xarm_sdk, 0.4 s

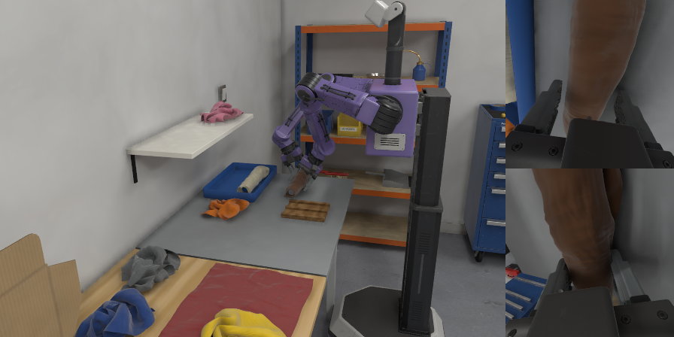R 433 -160 34, -47 0 -88, 88 -1 -47, 51. L 420 -22 42, 53 0 -85, -85 0 -53, 70. Base. Camera 57 1772 732, 29 -90 -32, -95 -30 -3
right.set_servo_cartesian([433.4, -160.2, 34.5, -152.1, 0.2, 89.2])
right.set_gripper_position(462)
left.set_servo_cartesian([419.6, -22.5, 42.0, -148.0, 0.0, -90.2])
left.set_gripper_position(630)
base.move(0.0, 0.0, 0.0)

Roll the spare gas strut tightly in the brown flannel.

right.set_servo_cartesian([433.1, -160.0, 35.3, -152.0, 0.2, 89.4])
right.set_gripper_position(415)
left.set_servo_cartesian([424.3, -22.8, 35.2, -148.0, 0.0, -90.2])
base.move(-0.1, 0.0, 0.0)
